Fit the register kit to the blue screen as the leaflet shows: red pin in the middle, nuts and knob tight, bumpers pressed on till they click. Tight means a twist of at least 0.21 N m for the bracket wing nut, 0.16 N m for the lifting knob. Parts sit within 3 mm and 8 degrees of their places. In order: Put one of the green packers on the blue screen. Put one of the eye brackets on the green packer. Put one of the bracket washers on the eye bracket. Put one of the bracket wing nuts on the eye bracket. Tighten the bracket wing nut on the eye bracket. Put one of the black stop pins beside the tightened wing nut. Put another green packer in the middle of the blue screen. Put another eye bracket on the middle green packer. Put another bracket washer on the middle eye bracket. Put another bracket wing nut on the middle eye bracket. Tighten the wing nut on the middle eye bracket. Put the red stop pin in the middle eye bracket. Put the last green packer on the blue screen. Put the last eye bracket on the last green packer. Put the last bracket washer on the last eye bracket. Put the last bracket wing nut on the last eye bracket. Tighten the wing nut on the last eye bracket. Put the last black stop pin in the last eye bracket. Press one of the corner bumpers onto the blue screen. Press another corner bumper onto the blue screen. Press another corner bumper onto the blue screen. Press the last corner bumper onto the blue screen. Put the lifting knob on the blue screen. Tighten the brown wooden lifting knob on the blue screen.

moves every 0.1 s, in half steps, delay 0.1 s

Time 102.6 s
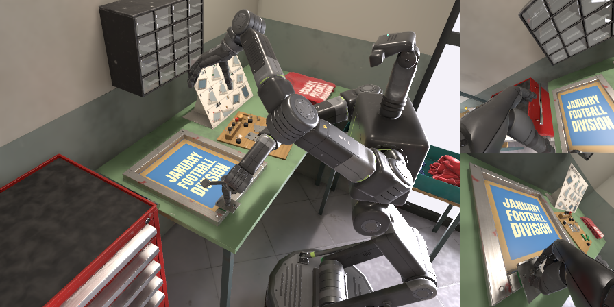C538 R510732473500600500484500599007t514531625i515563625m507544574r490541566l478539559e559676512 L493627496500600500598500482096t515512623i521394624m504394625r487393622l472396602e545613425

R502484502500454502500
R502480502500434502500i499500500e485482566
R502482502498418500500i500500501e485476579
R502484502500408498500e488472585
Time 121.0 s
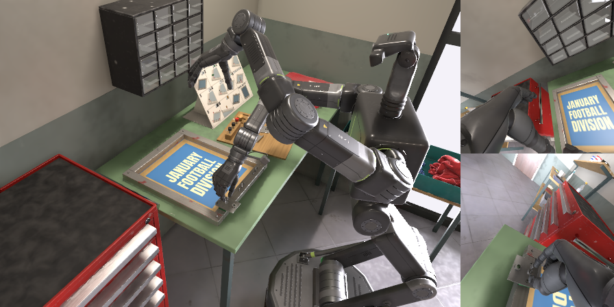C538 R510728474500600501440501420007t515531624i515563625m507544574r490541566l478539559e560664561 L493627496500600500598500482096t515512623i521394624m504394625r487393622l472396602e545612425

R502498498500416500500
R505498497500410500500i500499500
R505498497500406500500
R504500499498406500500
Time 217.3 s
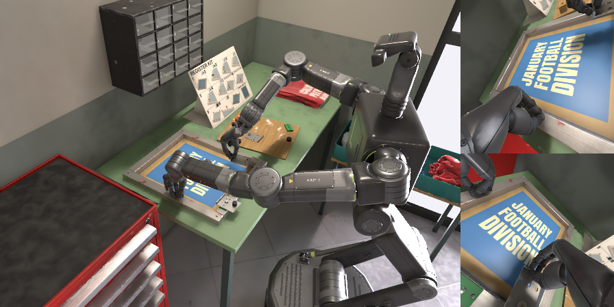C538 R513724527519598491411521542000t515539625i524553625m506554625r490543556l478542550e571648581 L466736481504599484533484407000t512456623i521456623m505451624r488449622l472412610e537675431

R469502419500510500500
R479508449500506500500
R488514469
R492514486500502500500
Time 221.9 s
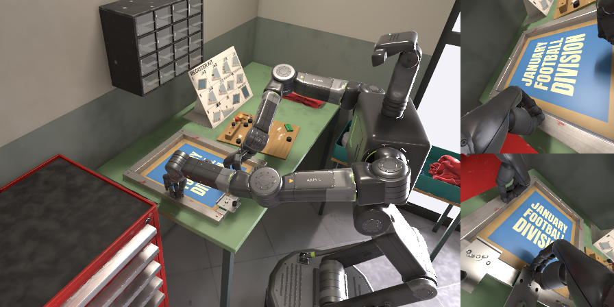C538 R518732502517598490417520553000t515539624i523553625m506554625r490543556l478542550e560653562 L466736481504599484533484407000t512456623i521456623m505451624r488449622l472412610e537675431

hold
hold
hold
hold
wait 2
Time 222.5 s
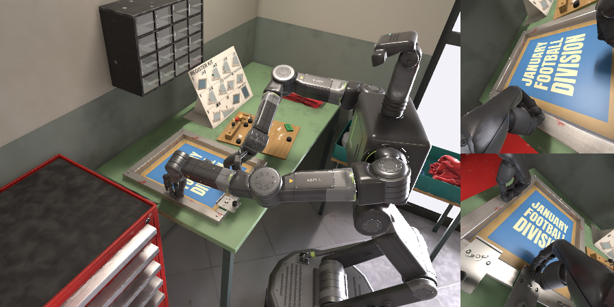C538 R518733502516598490417519552000t515539624i523553625m506554625r490543556l478542550e560654562 L466736481504599484533484407000t512456623i521456623m505451624r488449622l472412610e537675431

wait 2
Rt501508498i500496499m500497499
Rt500501500i500499500m500499500
Rt500499500i500501500m500501500
Rt500499500i499502500m500502500
Rt500499500i500503500m500503500
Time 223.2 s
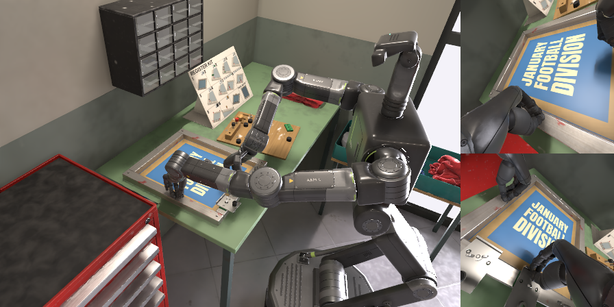C538 R518733502516598490417519552002t514537625i523554626m506555626r490543556l478542550e560654562 L466736481504599484533484407000t512456623i521456623m505451624r488449622l472412610e537675431

Rt500498500i500503500m500503500
Rt500495500i500506500m500505500r500499502l500500502
Ri500505500r500498506l500499503
Ri501504500r500499505l501498506
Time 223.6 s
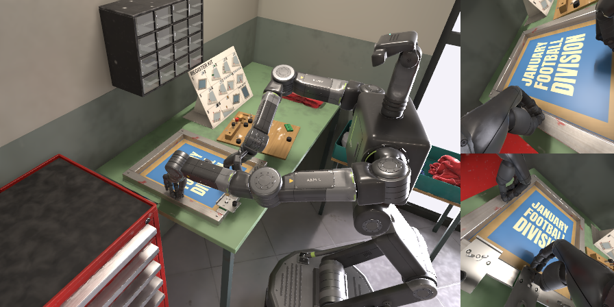C538 R518733502516598490417519552008t514535625i523558626m506558625r490543556l478542551e560654562 L466736481504599484533484407000t512456623i521456623m505451624r488449622l472412610e537675431

Rr500499503l500499503
Rt501500500r500500502l501498503
Rm501500500r500500502l501499503
R496500499r500500502l501499503
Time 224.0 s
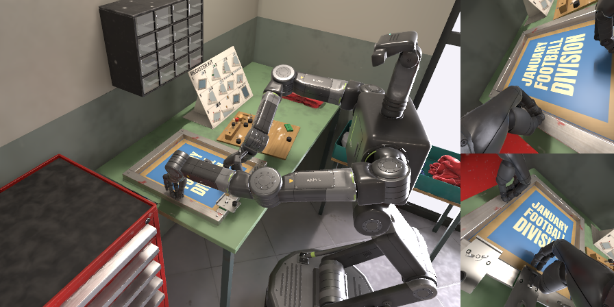C538 R518733502516598490417519552015t514532625i524562626m506561625r490541561l478540556e560654562 L466736481504599484533484407000t512456623i521456623m505451624r488449622l472412610e537675431

R496498499r500500502
R496492499r500500502l500500502
R496488499
R496478499r500500502
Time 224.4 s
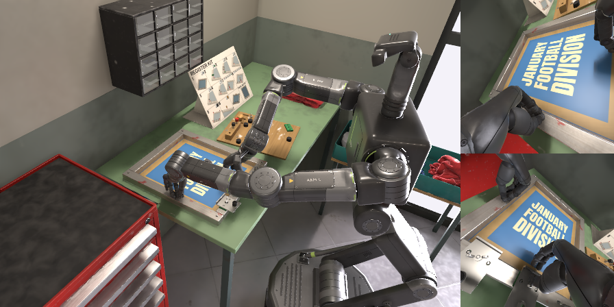C538 R517732502517598490417519552015t515532625i524562626m507561625r490541564l479539559e560653562 L466736481504599484533484407000t512456623i521456623m505451624r488449622l472412610e537675431

R498462500r500499501
R498458500
R498474500
hold
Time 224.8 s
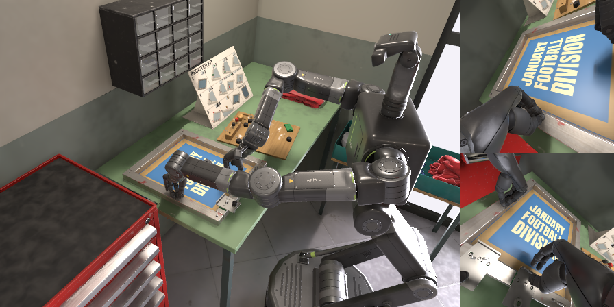C538 R517726502516598490417519553014t515532625i524562626m507561625r490540566l479539560e560650563 L466736481504599484533484407000t512456623i521456623m505451624r488449622l472412610e537675431

hold
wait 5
Ri500501500
Rt500491501i500511502m499495497
Rt499476502i498527503m498483477
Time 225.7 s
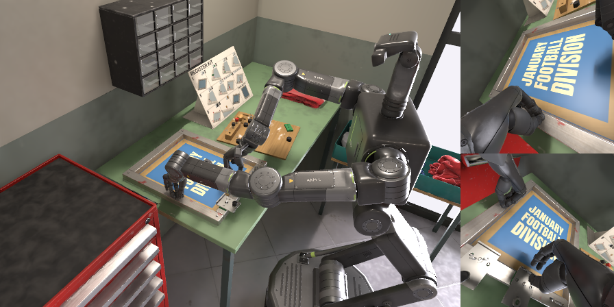C538 R518725502516598490417519552015t515532625i524562626m507561625r490540566l479539560e560650563 L466736481504599484533484407000t512456623i521456623m505451624r488449622l472412610e537675431

Rt500463499i495537499m499481460
Rt500465497i492532496m500489459
Rt501477496m501500473
Ri496510497m501502488
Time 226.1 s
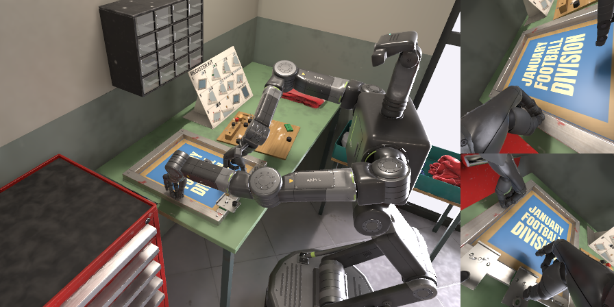C538 R518725502516598490417519552055t515498626i519596627m505541587r490540566l479539560e560650563 L466736481504599484533484407000t512456623i521456623m505451624r488449622l472412610e537675431

Rm501501495
hold
Rm500500499
R497502504500502500500t500507502i500492502e502492502
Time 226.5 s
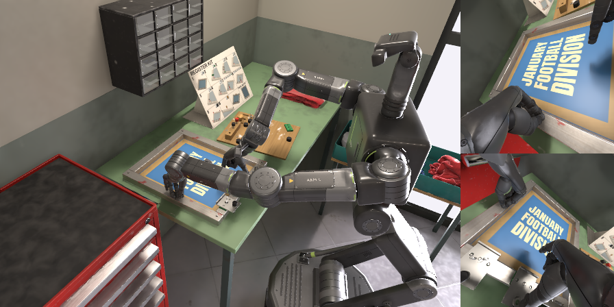C538 R518725502516598490417519552072t515488623i515606624m506544575r490540566l479539560e560650563 L466736481504599484533484407000t512456623i521456623m505451624r488449622l472412610e537675431

R499502526502512502500t500513502i500487502
R499500557502526502500t500515500i500484498
R502500596503546505500t500511498i500488494
R504500627505560505500t500508493i500489487e534496564
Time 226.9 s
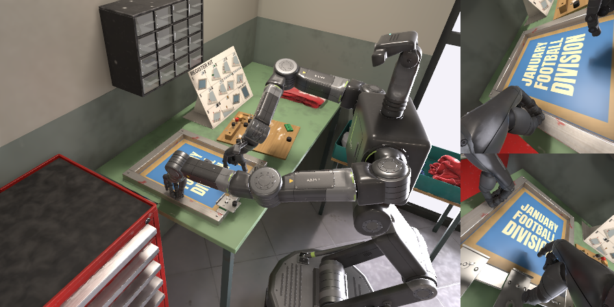C538 R518725509514598489423518561050t516502625i515590624m506544575r490540566l479539560e562649566 L466736481504599484533484407000t512456623i521456623m505451624r488449622l472412610e537675431

R506502646507568505500t500510487i501489485e540494567
R506500656509572504500t500510485i501490489e543492563
R506500656510572502500t500510488i501490495
R505500654510572502500t501512494i501491499
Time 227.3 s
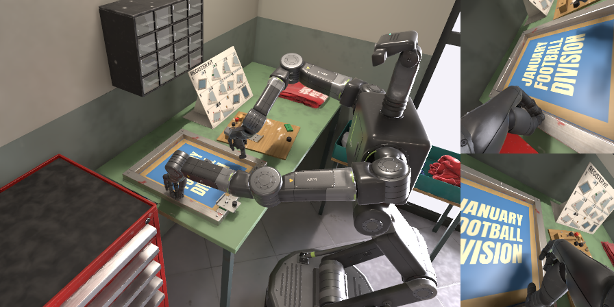C538 R519725537505599489457512590030t516514610i516576608m506544575r490540566l479539560e569648578 L466736481504599484533484407000t512456623i521456623m505451624r488449622l472412610e537675431

R504502656510574500500i500494500
R505502654512574500500t501509499i500495499e535506539 Li498517490
R505502654513572498500t500502499i501495498m500500499r500500499l500500499e529502530
R504504645511570498500t500496500i501498500m500500499r500500501l500501500e522508523
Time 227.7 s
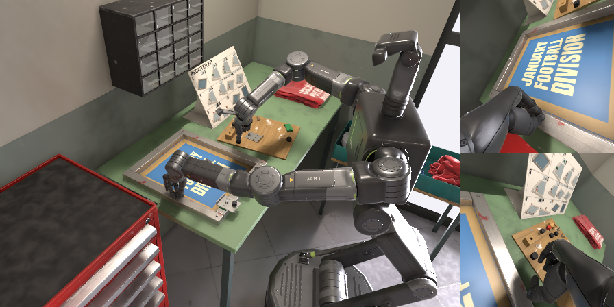C538 R521726567500600494504506600015t517526607i517568608m506544574r490540566l479539560e577650588 L466736481504599484533484407000t512456623i521456623m505451624r488449622l472412610e537675432

R501516622509558498500t500499500i500499500m501500500e512516512
R501534590507544497500t501503500m500500501r500500501
R498546551504524499500
R497546524502512498500t500504499i500496499m499500500r500500499
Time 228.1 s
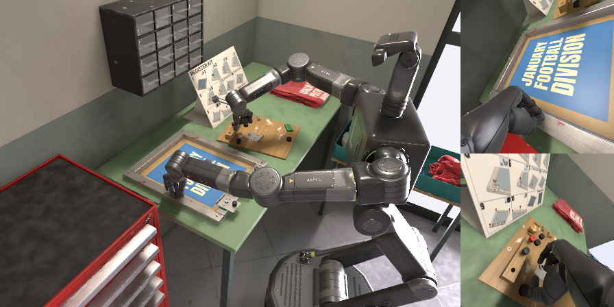C538 R522730589500600499540501592014t517526606i517566607m507543574r490540567l479540560e580652591 L466736481504599484533483407000t512456622i521455623m505451624r488449622l472412610e537675431

R497532506t501510496i502489495m500500497r500500497l500500498
Rt500502500i500498500m500500499r500500499l500499500
R496502497t500498501i499504501m500500501r500500501
Ri499507503
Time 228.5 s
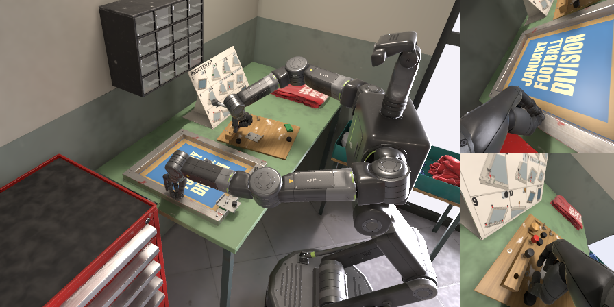C538 R522735591500600499542501591004t518532605i518560606m506543573r490540565l478539559e579656590 L466736481504599484533484407000t512455622i521455623m505451624r488449622l472412610e537675431

hold
hold
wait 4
R496522499502490500500
R494542499502482500500
